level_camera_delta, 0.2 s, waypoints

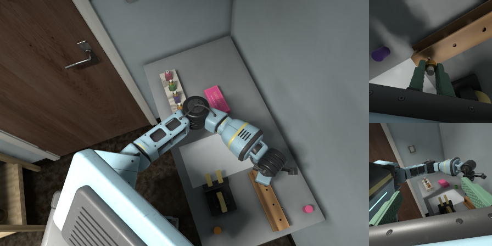R -5 729 -178, -5 7 100, 100 2 4, 110. L 187 1067 195, 0 100 0, -41 0 -91, 20. Base. Camera 1171, -10 92 37, 99 11 0

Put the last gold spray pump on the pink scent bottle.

R500500500 L492468511500491500490 B500500500
